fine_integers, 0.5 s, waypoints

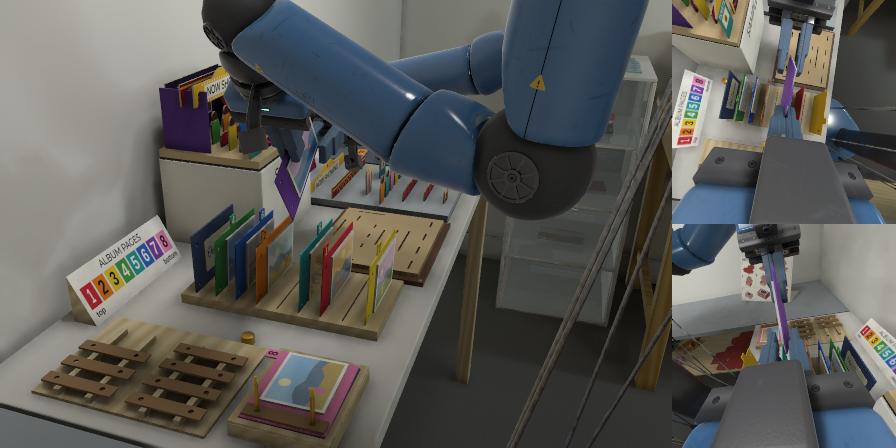R 487 11 214, -28 95 -15, 96 28 2, 18. L 462 96 245, 18 -57 -80, -96 -28 -2, 4. Base. Camera -43 731 509, 51 -75 -42, -82 -57 0
48674,1066,21401,-10791,-14672,-9501,1774,46154,9566,24454,21402,-16201,7230,365,0,0,0

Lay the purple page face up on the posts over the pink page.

48617,1013,21432,-10747,-14692,-9552,175,46148,9573,24465,21401,-16199,7234,0,-3,-12,-1
